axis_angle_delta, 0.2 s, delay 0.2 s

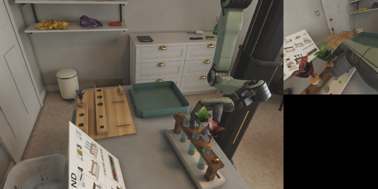R 257 449 178, 45 61 -66, 80 -60 -1, 15, tips 20 30 149, 21 77 150, 8 52 83, -14 49 74. Base. Camera 459 975 671, 4 -83 -56, -100 -7 3

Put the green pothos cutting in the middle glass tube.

position: 0.0 0.0 0.0; rotation: -0.98 0.12 0.18 0.1; gripper: 1.7; thumb: 0.0 -0.1 0.0; index: 0.0 0.1 0.0; middle: 0.0 0.0 0.0; ring: 0.0 0.0 0.0
base: 0.0 0.0 0.0
